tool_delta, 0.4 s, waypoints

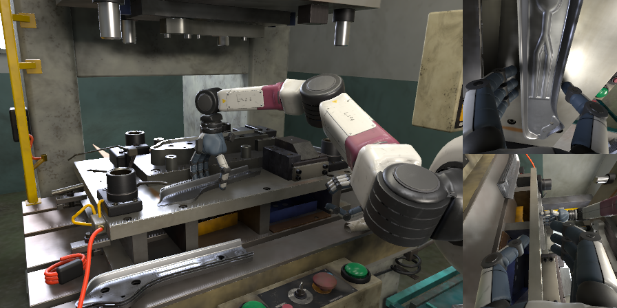R 280 374 907, -100 0 7, 0 -100 0, 35, tips 0 -27 145, 23 26 146, 0 26 146, -23 26 146. L -53 362 998, 0 100 0, 69 0 -72, 74, tips 0 47 145, 23 -45 147, 0 -45 147, -23 -45 147. Camera 380, 0 27 96, 100 -1 0

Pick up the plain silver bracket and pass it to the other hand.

R500500501500500500501t500500500i500500500m500500500r500500500 L500500499499500500498t500499500i500501500m500502500r500502500
